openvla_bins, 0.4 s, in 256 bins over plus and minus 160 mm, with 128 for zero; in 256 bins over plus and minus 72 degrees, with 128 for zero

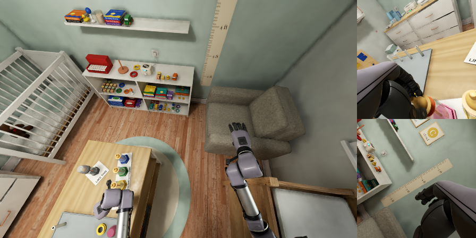R 315 92 677, 30 -3 96, -19 -98 3, 96, tips 15 -12 123, 26 105 124, 5 106 125, -16 106 122, -40 102 103. L -407 493 694, -1 48 87, 85 -46 26, 19, tips 15 -27 124, 22 -62 125, 5 -61 125, -12 -42 56, -28 -40 51. Base. Camera 1800, 0 -49 -87

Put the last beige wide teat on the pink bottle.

128 128 128 128 128 128 255 128 128 128 128 128 128 128 128 128 128 128 128 128 128 128 127 134 138 128 127 128 13 128 128 128 128 128 128 128 128 128 128 128 128 128 128 128 128 128 128
